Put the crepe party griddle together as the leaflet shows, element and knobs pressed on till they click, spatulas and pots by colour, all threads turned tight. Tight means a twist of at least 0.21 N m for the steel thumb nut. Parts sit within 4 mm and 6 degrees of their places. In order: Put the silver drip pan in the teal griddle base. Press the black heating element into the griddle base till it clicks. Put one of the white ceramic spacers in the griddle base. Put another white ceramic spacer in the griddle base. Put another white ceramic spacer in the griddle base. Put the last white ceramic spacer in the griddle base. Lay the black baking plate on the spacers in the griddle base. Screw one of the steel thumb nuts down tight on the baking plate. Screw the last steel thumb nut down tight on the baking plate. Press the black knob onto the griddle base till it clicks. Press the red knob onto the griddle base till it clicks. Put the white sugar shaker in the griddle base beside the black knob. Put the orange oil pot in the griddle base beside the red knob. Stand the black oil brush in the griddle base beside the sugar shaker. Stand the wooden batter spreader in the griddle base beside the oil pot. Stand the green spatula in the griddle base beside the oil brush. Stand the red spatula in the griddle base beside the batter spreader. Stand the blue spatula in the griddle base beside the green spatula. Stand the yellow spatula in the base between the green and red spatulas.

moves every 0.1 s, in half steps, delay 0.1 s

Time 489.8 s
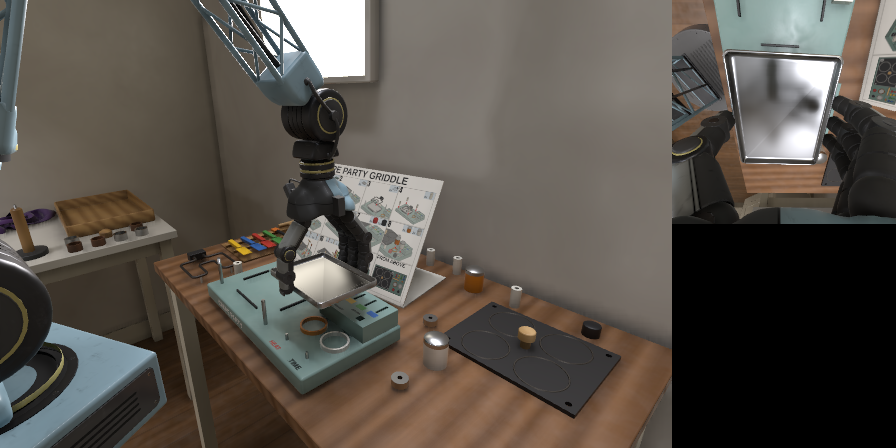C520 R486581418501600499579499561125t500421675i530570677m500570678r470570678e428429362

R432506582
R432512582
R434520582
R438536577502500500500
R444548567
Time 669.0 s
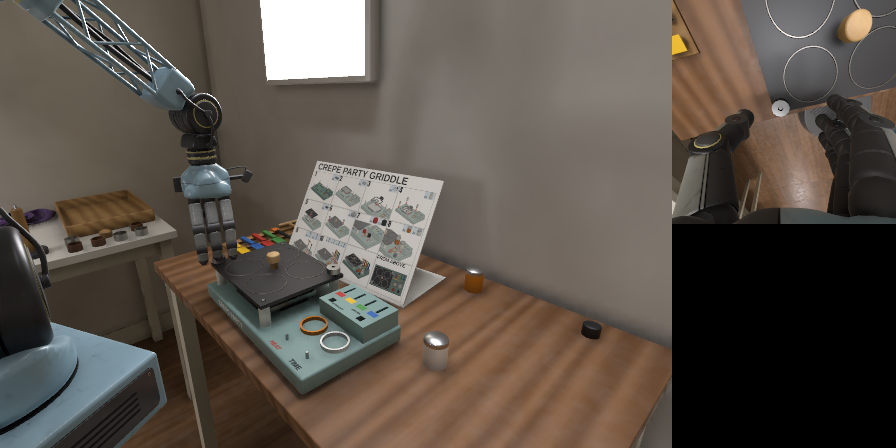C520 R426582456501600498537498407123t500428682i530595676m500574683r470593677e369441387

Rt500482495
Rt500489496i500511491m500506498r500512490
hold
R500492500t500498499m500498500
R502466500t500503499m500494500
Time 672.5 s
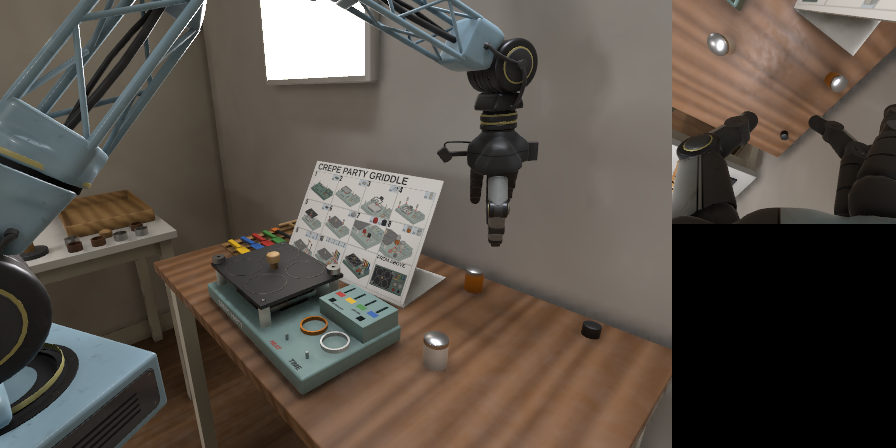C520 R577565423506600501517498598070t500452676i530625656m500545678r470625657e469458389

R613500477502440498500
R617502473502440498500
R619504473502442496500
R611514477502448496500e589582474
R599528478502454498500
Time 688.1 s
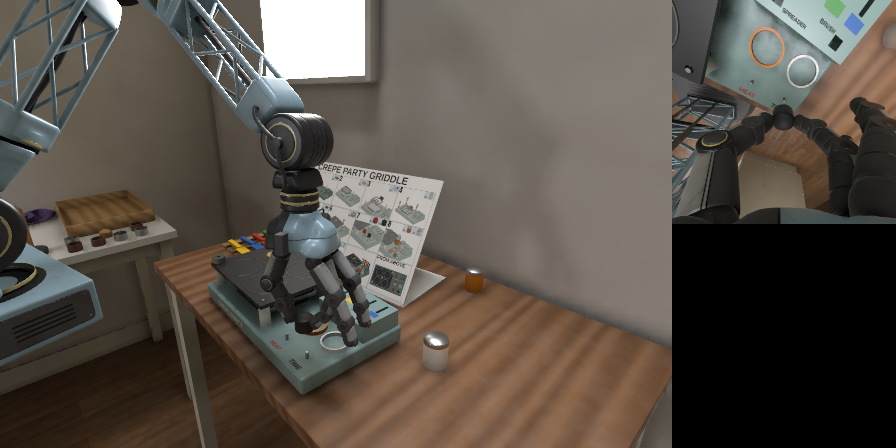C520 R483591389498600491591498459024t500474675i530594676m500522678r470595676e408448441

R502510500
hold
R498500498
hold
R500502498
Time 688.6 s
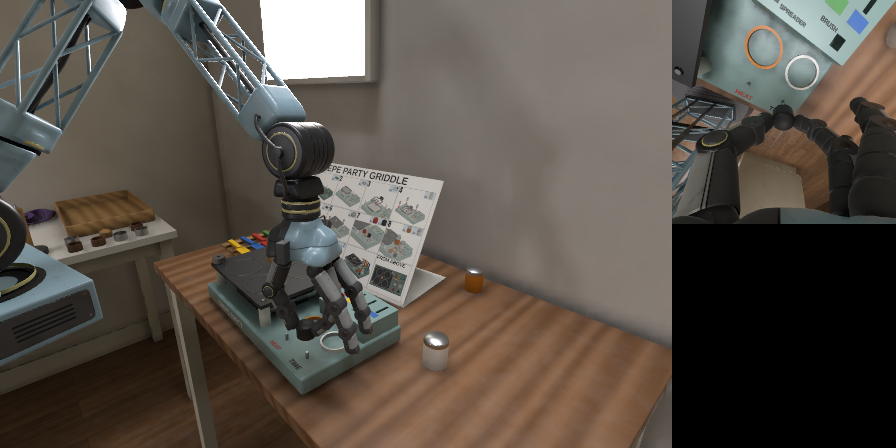C520 R483592389499600491591497459024t500474675i530594676m500522678r470595676e409448441

R500512498
R500522498
R498528500
R498528500e518514506
R500522500e514512506
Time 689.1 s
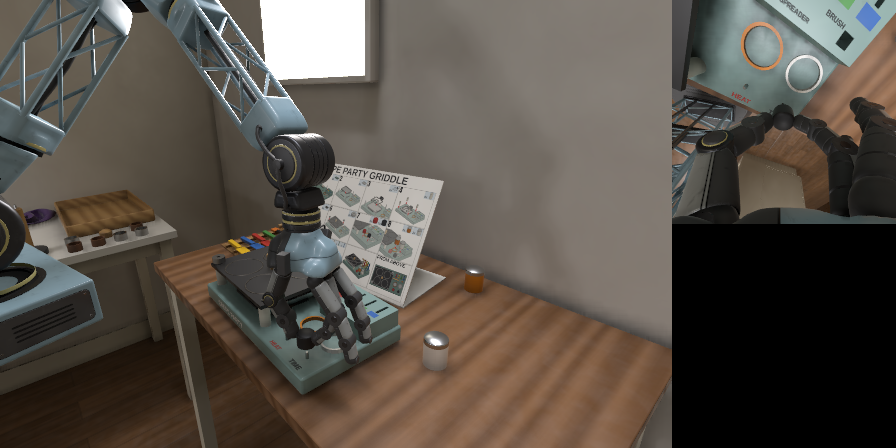C520 R483598388499600491591498459024t500474675i530594676m500522678r470595676e413451442

R500518500e510508502
R500514500e508506500
R500512500e508504500
R500508500e506502500
Re502500500
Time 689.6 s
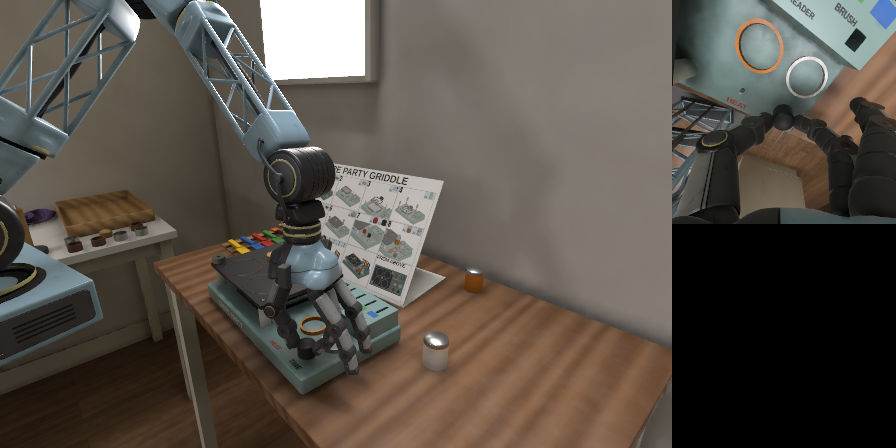C520 R483602388499600491591497459024t500474675i530594676m500522678r470595676e416453442

hold
hold
R500506500t500524490i500503499m500465483r500502499
R500512500t500533484m500452472
R500514500t500534483i500501500m500451471r500501499
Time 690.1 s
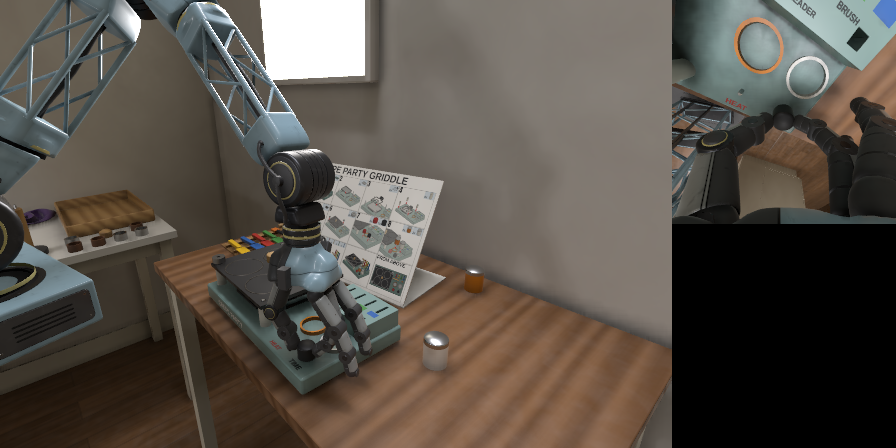C520 R483603388499600491591497459023t500475675i530596675m500521678r470596676e417453442

R500512500
R500514500i500498501m500451471r500499500
R500516500
R500518500
hold
R502518500
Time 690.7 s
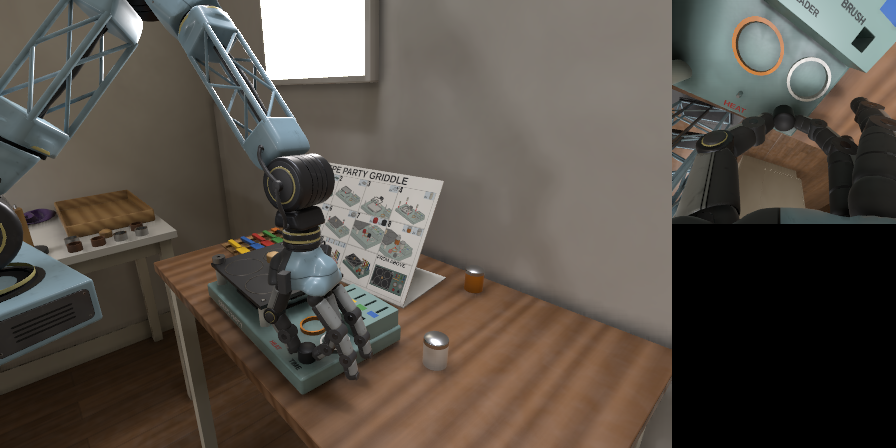C520 R483604388499600491591497459023t500476674i530595676m500522677r470595676e417454442

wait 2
R500512500
R500506500
R500500500
R500496500
R500496500
R500496500
hold
Rt500532485m500450470
Rt500525490m500460480
Rt500509497m500485495
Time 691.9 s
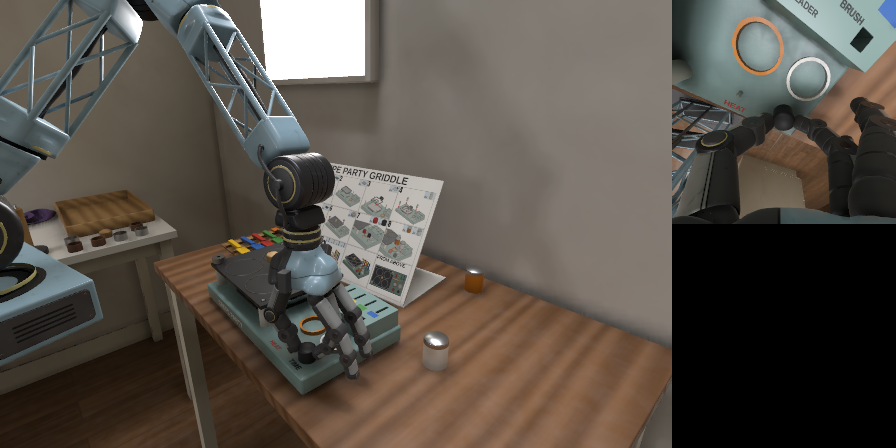C520 R483604388499600491591497459023t500475674i530595676m500522678r470595676e417453442

R500498500t500500499m500500501
R500498500t500500499m500501500
R500496500t500500499
R500494500t500500499m500500499
R500492500t500498500m500502499
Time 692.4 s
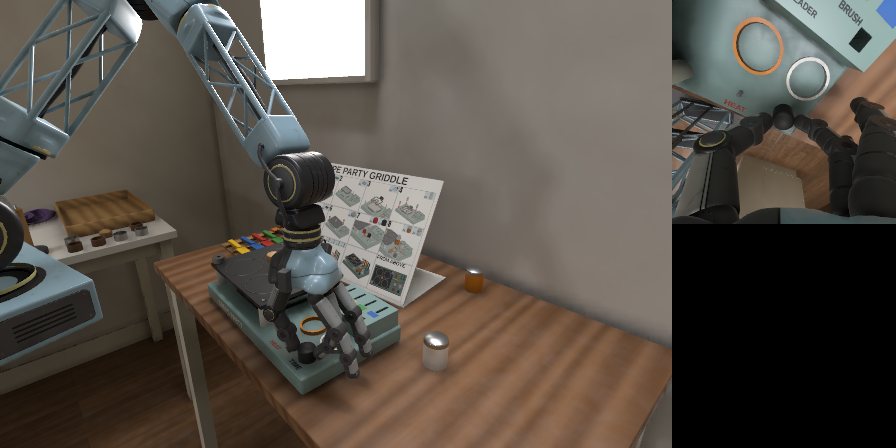C520 R483603388499600491591497459028t500473675i530595676m500524678r470595676e416453442

R500484500t500493500i500510495m500509499r500510495
R500472500t500488501i500519489m500512500r500516491
R500452500t500486501i500520488m500513500r500517491
R500430500t500486501i500518488m500512500r500519488e454472499
R498404500t500487501i500512491m500512501r500515489e438464495
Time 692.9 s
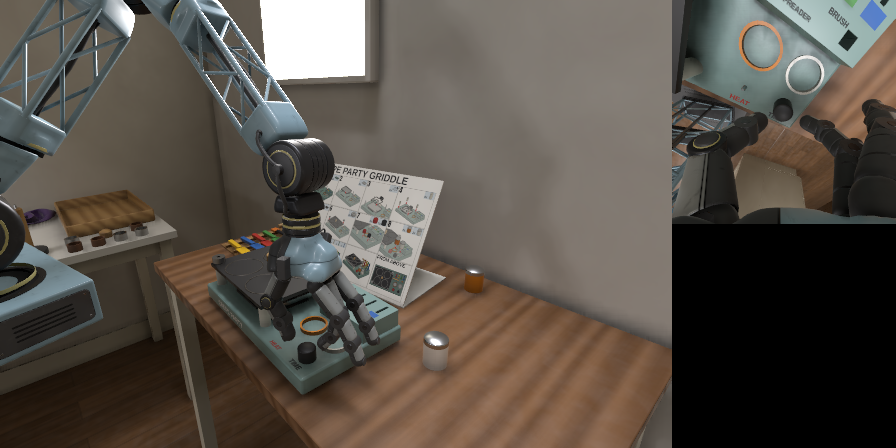C520 R483594388499600491591497459051t500462675i530613666m500536678r470611667e409448441

R498386500502502500500t500492500i500509493r500510492e428458484
R498376500t500496500m500505500e427456476
R500374506r500505496e427460474
R499380526500502500500i500501499e428466478
R499390548e430472486
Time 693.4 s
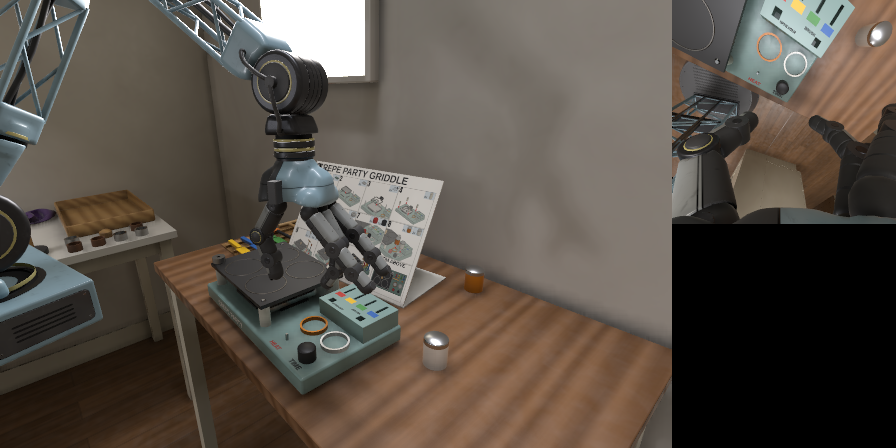C520 R483563389500600492591497458070t500452676i530624657m500545678r470623659e388437435

R496412574502500502500r500501499e440482497
R496434596502502502500
R495456614
R493472624502502500500
R493488628
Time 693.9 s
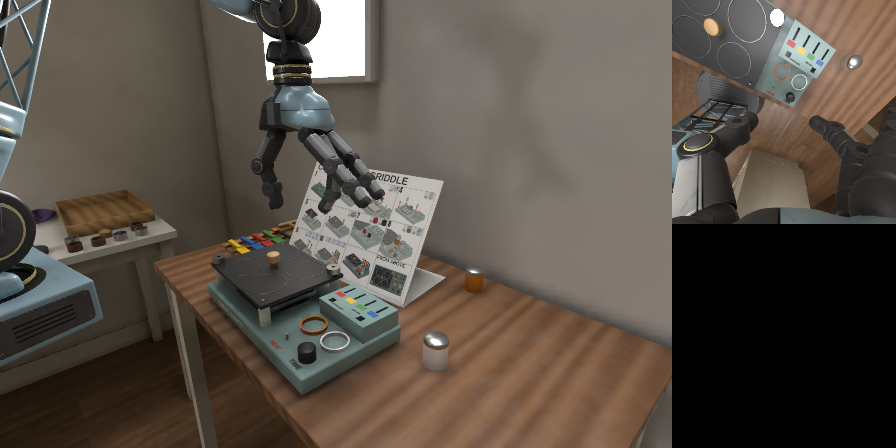C520 R482543417500600493590497456070t500452676i530624657m500546678r470625657e374434437

R493496628504500500500e479514544
R493500628504502500500
R493500628
R493502628504502500500
R495502628
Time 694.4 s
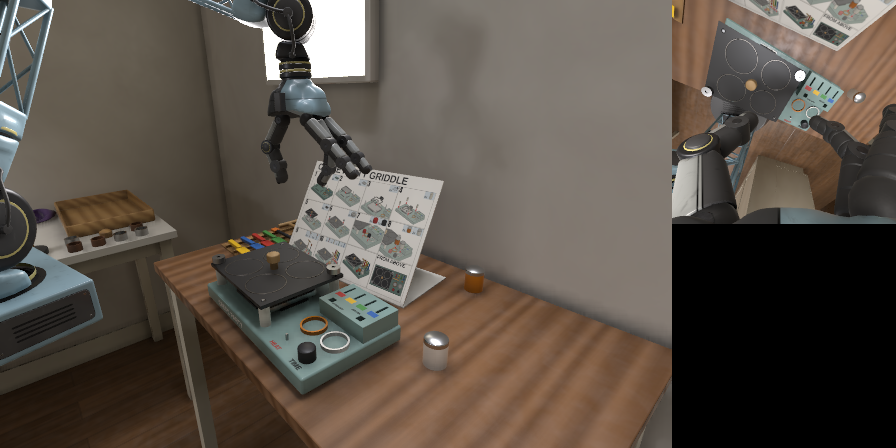C520 R480542448500600495589497455070t500452676i530624657m500546678r470625657e369439450

R493500626504500498500e489526548
R493500626504502498500e489528550
R493500628504502498500e493530550
R495500624504502498500e497532548
R495502624504502498500e499534546
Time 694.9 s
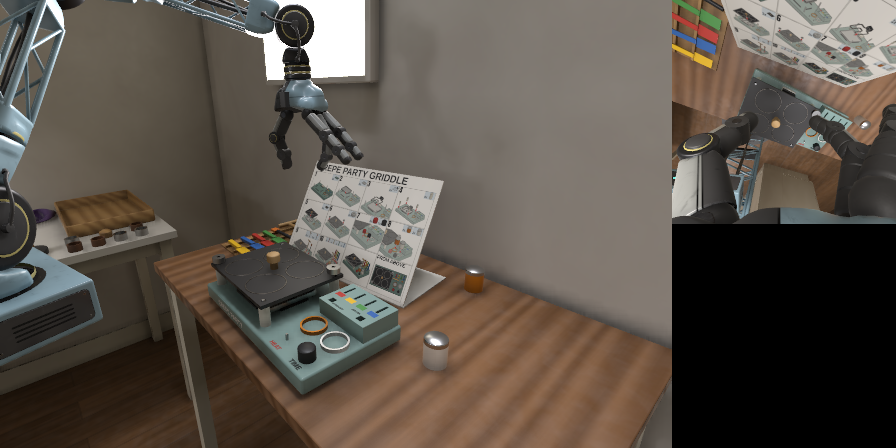C520 R478542483502600497589497454070t500452676i530624657m500546678r470624657e367447464

R493500626504502498500e503536546
R493500626504502498500e505538548
R493500626504502500500e507540548
R495502626506502500500e513542546
R497502624e515546544
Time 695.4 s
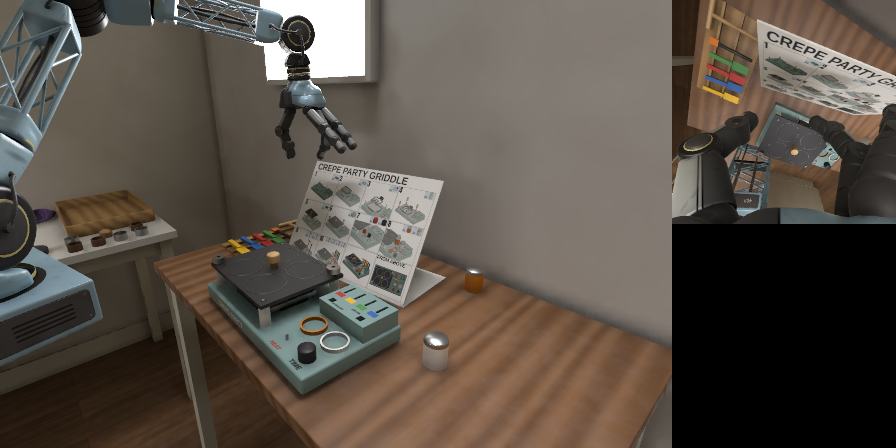C520 R476542517502600498588497452070t500452676i530624657m500546678r470624657e369459478

R495500624504502498500
R493500626504502498500
R495502626504502498500
R495506626
R495516624504502498500e541570543
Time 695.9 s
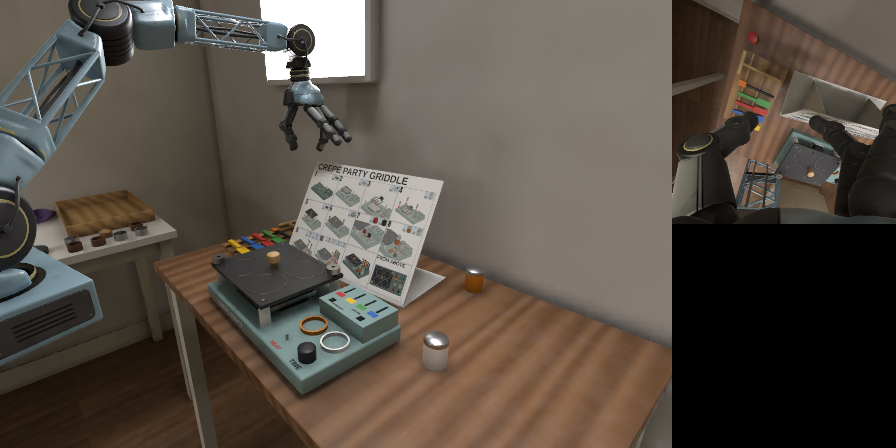C520 R475543552504600500587497450070t500452676i530624657m500546678r470624657e376474490

R495528620506502498500e543576541
R495548612e545578537
R500570598e547582533
R500596572504500500500e525570529
R501614542506502498500e497552528
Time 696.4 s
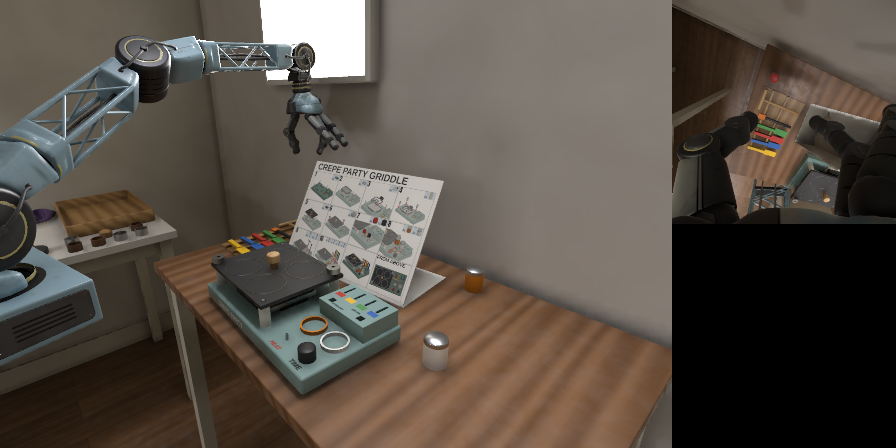C520 R473556581505600502586497449070t500452676i530624657m500546678r470624657e388496500

R502620518
R502624504
R504624498
R502618498e486540518
R502598498502502498500e488538518
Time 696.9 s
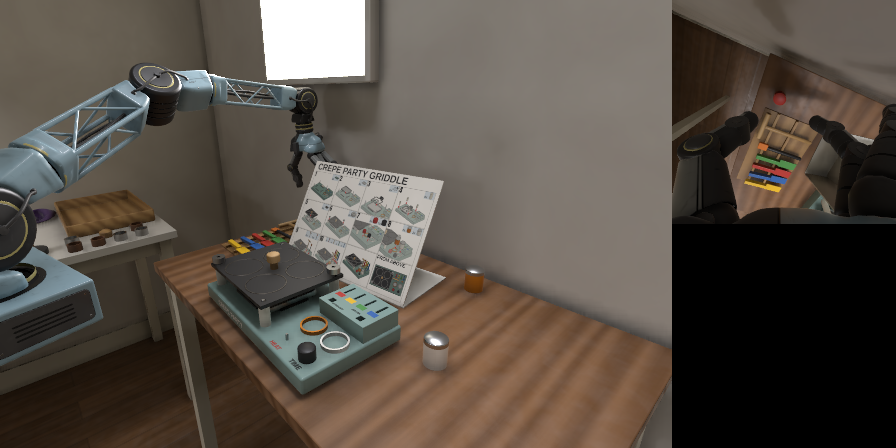C520 R473592585505600504586498448070t500452676i530624657m500546678r470624657e385507506

R500576500e490530512
R500540498
R500514498
hold
hold
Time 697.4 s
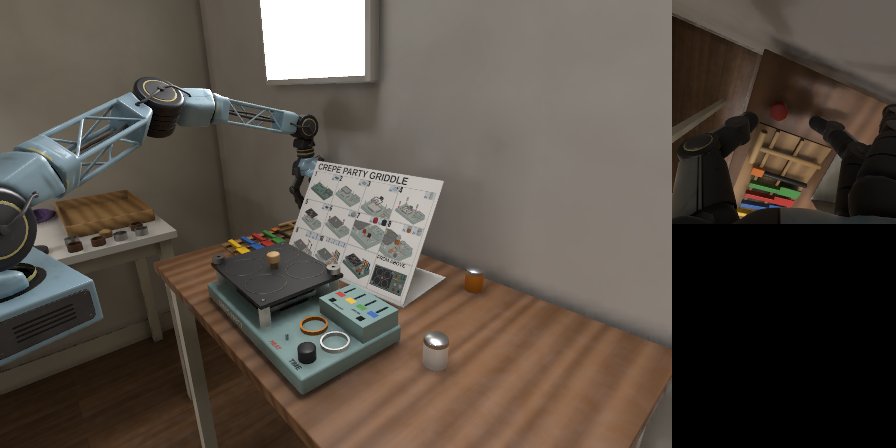C520 R473602585506600504585498448070t500452676i530624657m500546678r470624657e384511507

R496510500t500501500m500499500
R490522500t500505500m500495500
R488532502t500508500m500492500
R492534502t500511500m500489500
R496532500t500512500m500488500
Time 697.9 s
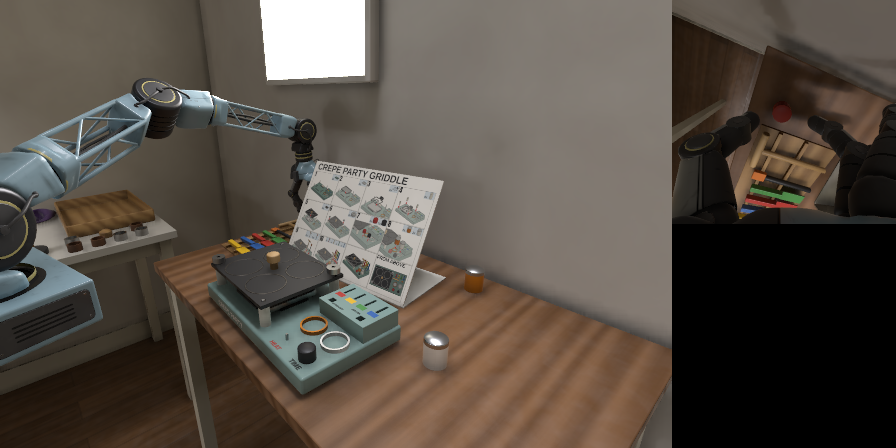C520 R471608586506600504585497448060t500457676i530624657m500541678r470624657e382513508

R500526498t500512500m500488500
R500520498t500512500m500488500
R502514498t500512500m500489500
R500506500t500502499m500496499r500499500
Rt500507498i500495504m500489497r500496503
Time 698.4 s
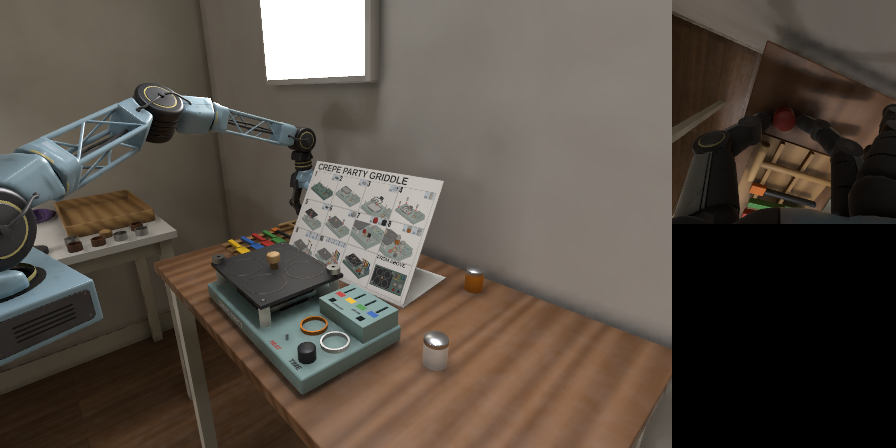C520 R471613585506600504585497448028t500473676i530624657m500524678r470624657e383515509

R500498500t500511496i500493506m500481493r500493506
R500492500t500515495i500492506m500478492r500492506
R500472500i500492506r500492506
R500448498502502500500t500515495i500492506r500492506e494476496
R500418498502504500500i500492505r500492505e492464492
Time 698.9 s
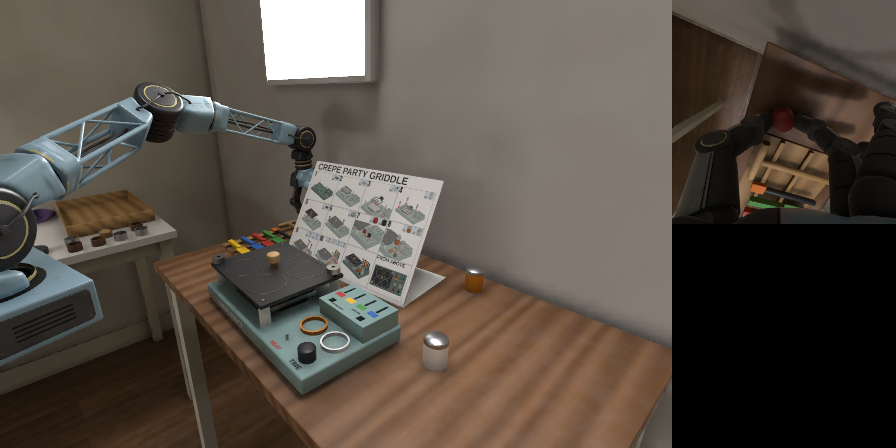C520 R471608585506600505585498447025t500474675i530614665m500522677r470614665e382513508

R500396500500508500500i500492505m500479492r500492505e496458488
R500382500498510500500i500492505r500492505e502458484
R500378500498512500500i500492505r500492505e506458482
R500376500500514500500i500492505r500492505e510460482
R500374498500514500500i500491504r500491504e514462480
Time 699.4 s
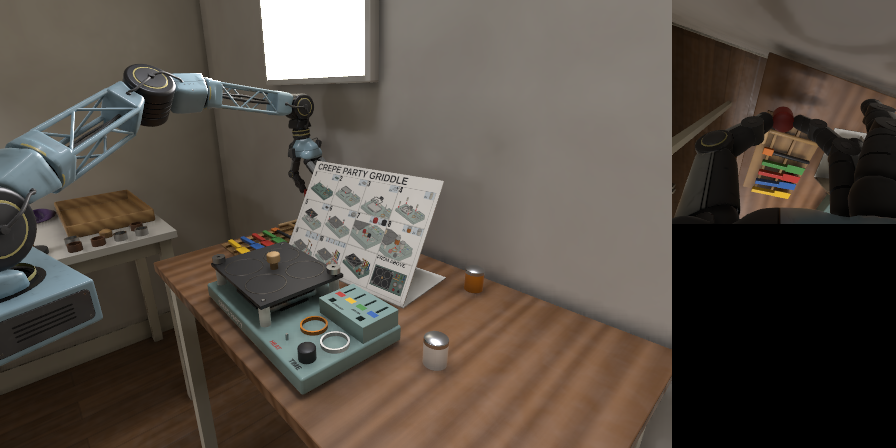C520 R471580586506600504580497440025t500474675i530603672m500522677r470603672e382501504

R500378488500514502500e513460478
R501384472500516502500i500495502r500495502e505454476
R501398444500516500500e481438474
R500418418500518500500
R500440396500518500500
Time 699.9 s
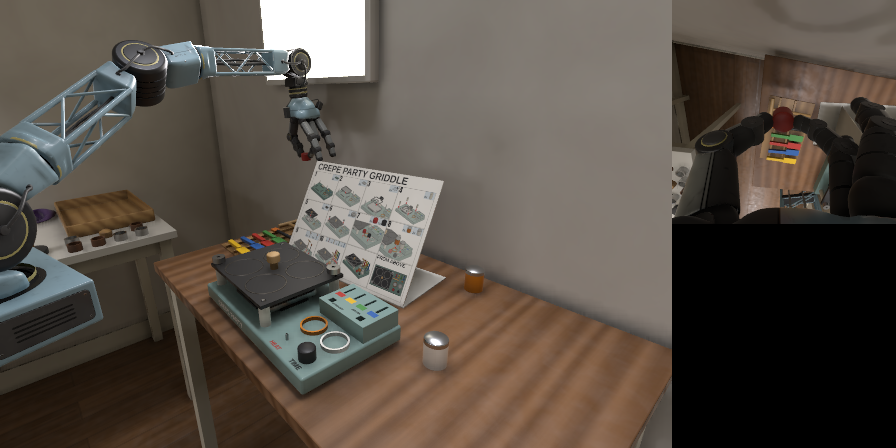C520 R471549577507600504570498429025t500474675i530595676m500522677r470595676e378485497

R503460384498518500500
R503478378498520502500e447438465
R501490376498520500500e451446467
R501498374498520500500e455450465
R501500374496520500500e463454465
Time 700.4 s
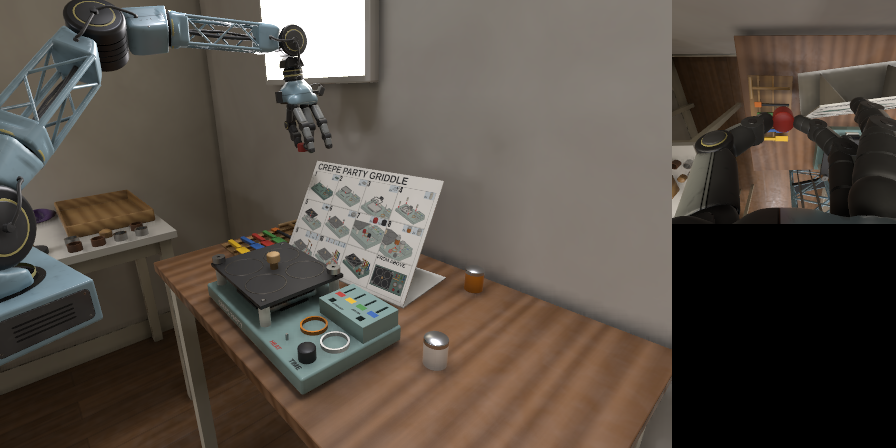C520 R471542545507600503556499417025t500474675i530595676m500522677r470595676e364467486

R503500374496520500500e469458465
R501502376498520500500e471462465
R501502374498522500500e475466465
R503500374498522500500e481468468
R503500374496522500500
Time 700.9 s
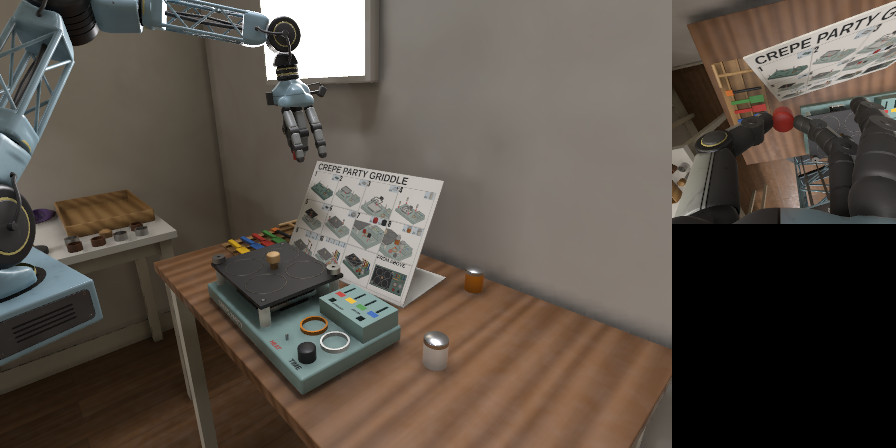C520 R472542511507600502539499408025t500474675i530595676m500522677r470595676e356456476

R501500374496522500500
R501502376498522500500
R501502374498520500500
R503500374498520500500e499482474
R503500376498520500500
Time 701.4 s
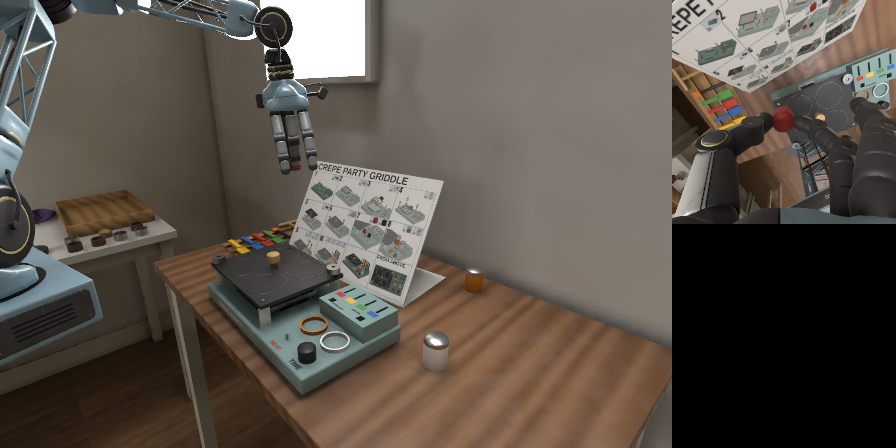C520 R472542477507600500520499402025t500474675i530595676m500522677r470595676e354448466

R503500376496520500500
R503500374496520500500
R501500376498520500500
R501502376498520500500
R503506374498518500500
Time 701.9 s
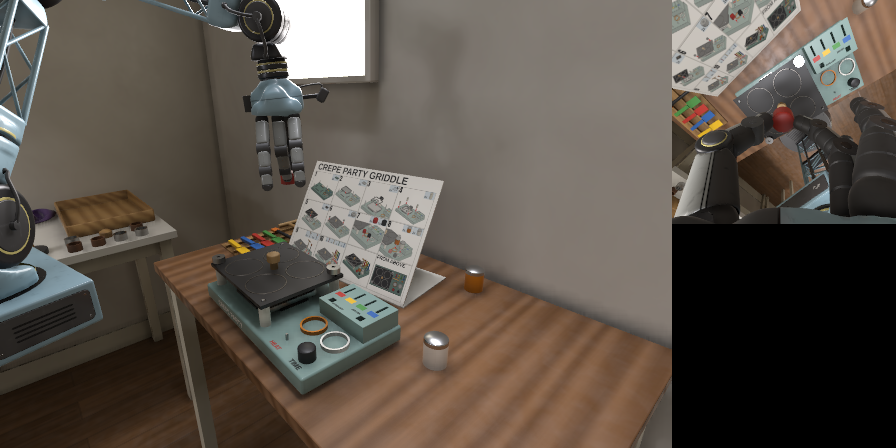C520 R472542443507600499501499400025t500474675i530595676m500522677r470595676e357442458

R503512376498518500500
R503524380498518500500e540494487
R501540386498516500500
R502564404498514500500
R502584422498514500500
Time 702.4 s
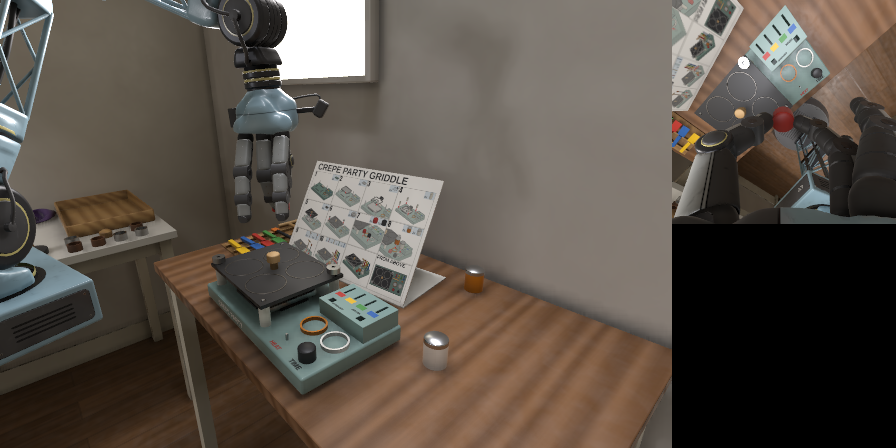C520 R473549411506600498485499401025t500474675i530595676m500522677r470595676e369440451

R503602450498514500500
R503616476498514500500
R500622492498512498500
R500616500498510498500e567538530
R500590500
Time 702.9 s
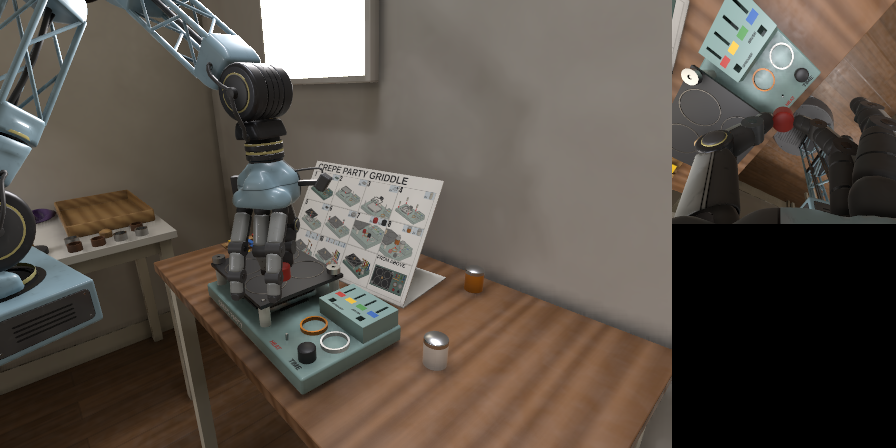C520 R473578402505600497473498404025t500474675i530595676m500522677r470595676e388446455

R500564502
R498538500
R500524500
hold
R500504502500502500500
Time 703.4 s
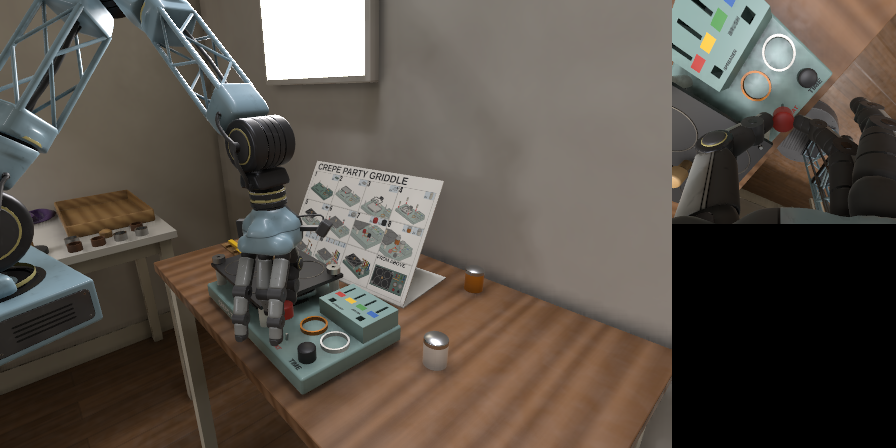C520 R473592402506600496471498404025t500474675i530595676m500522677r470594676e395450456

hold
hold
R500514500498500498500
R500528498
R500532500498500498500
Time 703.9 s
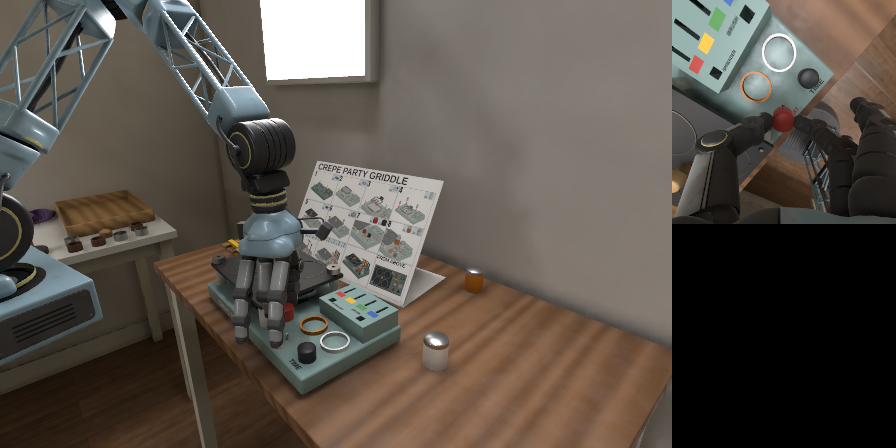C520 R473595402507600495470497405025t500474675i530595676m500522677r470594676e397451457

R500530498
R498522500
R500516500
R500514500
R500514500
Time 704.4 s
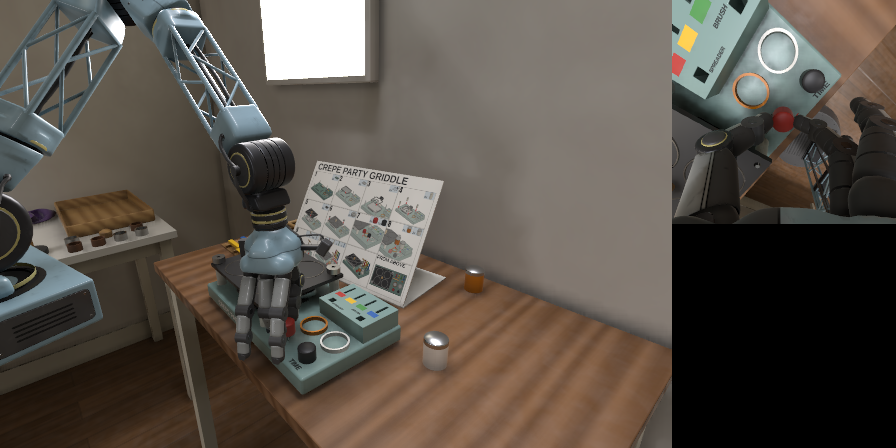C520 R473600402507600494470497405025t500474675i530595676m500522677r470594676e401453457

hold
hold
hold
hold
R500506500t500519493i500501500m500474489r500501500
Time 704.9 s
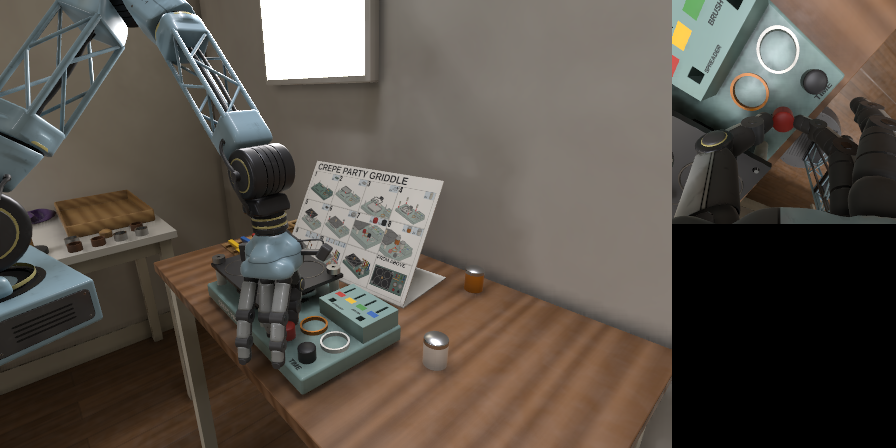C520 R473602402507600494470497405025t500474675i530595676m500522677r470594676e402453457

R500512500t500529487i500503499m500460479r500503499
R500516500t500534484i500501499m500453473r500502499
R500514500m500453472r500499500
R500514500i500499501m500452472
R500518500i500499501
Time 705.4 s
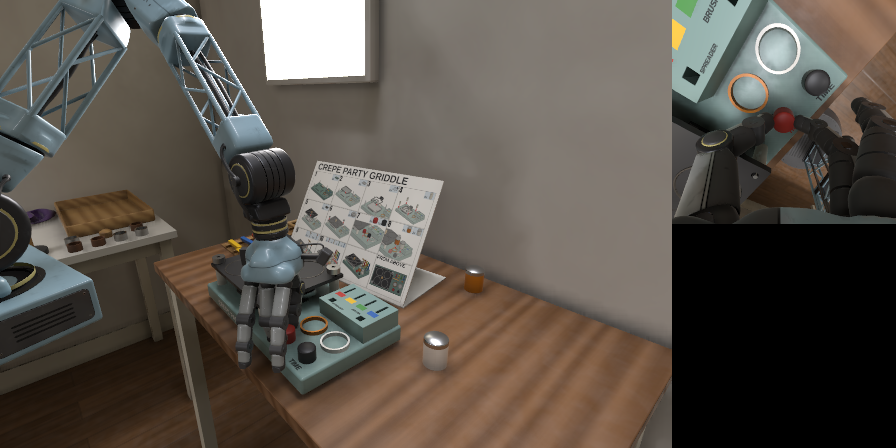C520 R473604402507600495470497405023t500476674i530596675m500522677r470595676e403454457

R500518500
R500518500
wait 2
R500512498
R500506498
R500500498e500504504
R500496498e496502504
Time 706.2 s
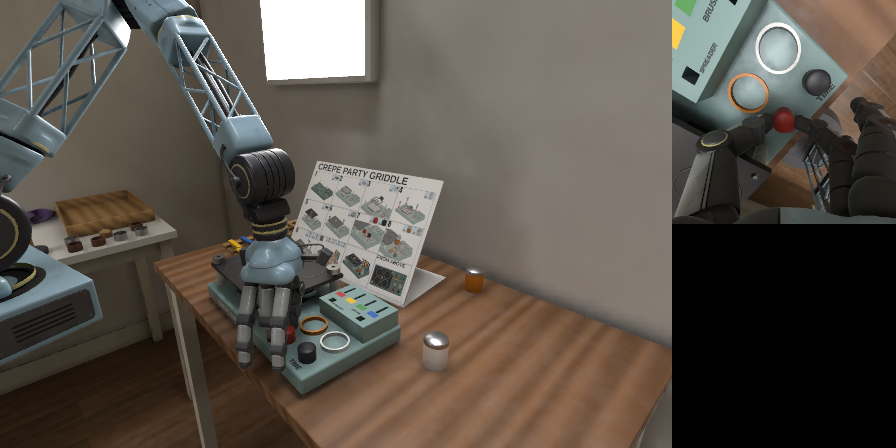C520 R473604402507600494470497405023t500475674i530595676m500522677r470595676e403454457

R500496500e498500502
R500496500e498498500
Re500498500
hold
Rt500525489m500462481
Rt500509497m500486495
R500498500t500499500m500500501
Rm500501500
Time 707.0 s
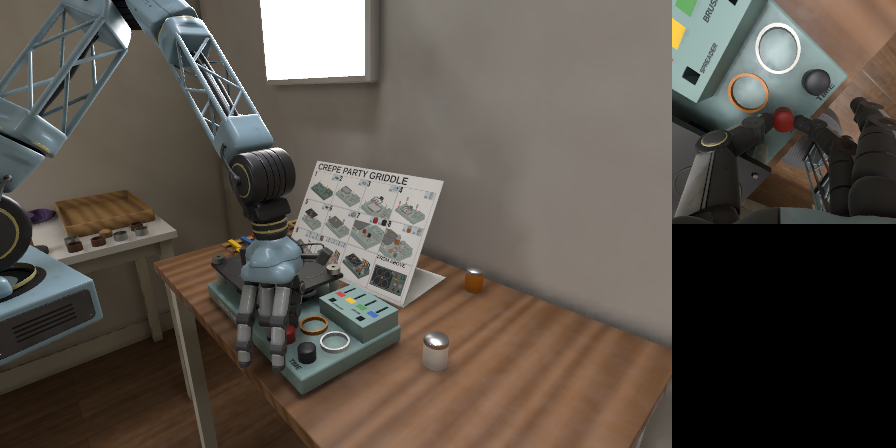C520 R473603402507600494470497405027t500474675i530595676m500523678r470595676e403455458

R500496500
R500494500t500500499m500500499
R500490500t500498499m500502499
R500484500t500492500i500510495m500508500r500510495
R502476498t500488501i500517491m500512501r500517491
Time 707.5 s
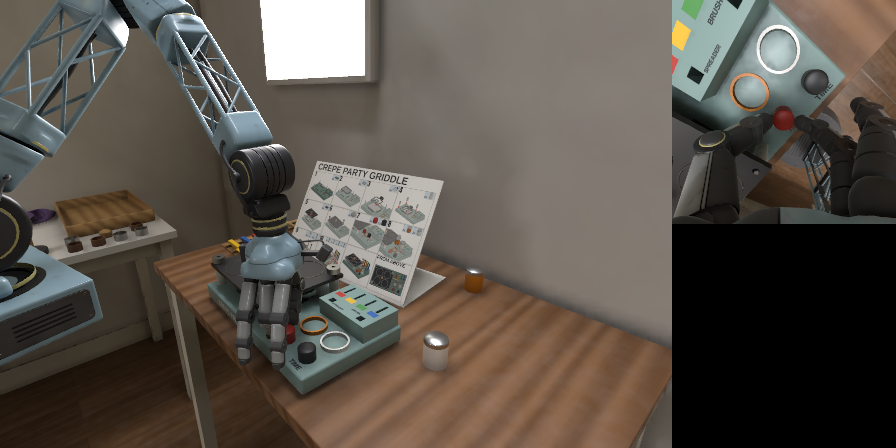C520 R473601402507600495470497405032t500471674i530596676m500526677r470596675e401453458

R514462496500498500500t500486501i500517490m500513501r500517491
R532454497500494502500t500486501i500516489m500513500r500516490
R564458494500488502500t500487501i500513490m500512500r500514490
R592470490502480504500t500487500i500511491m500512500r500511491
R606480488502474504500t500490500i500507494m500510500r500507494e572530484
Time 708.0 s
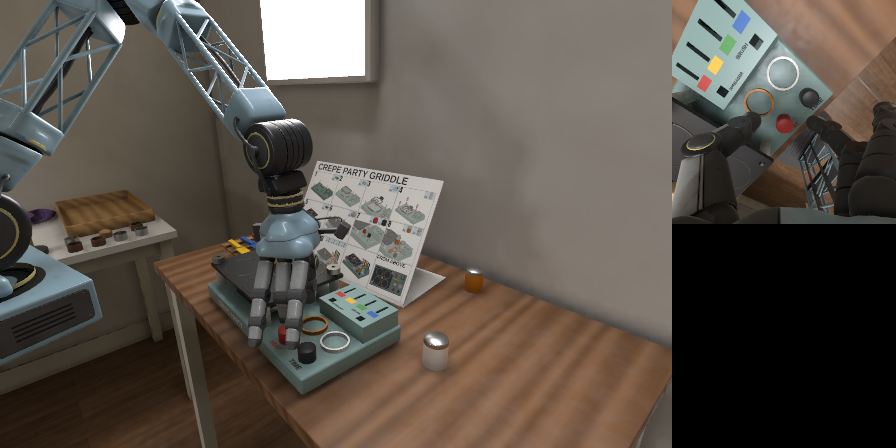C520 R486591400506600495479497402069t500453676i530620660m500545678r470621660e404454455

R610488487502470504500e578536482
R610494491502468504500i500502498r500502498e583540476
R612500489502468504500
R614504487502470504500
R612508487502472502500
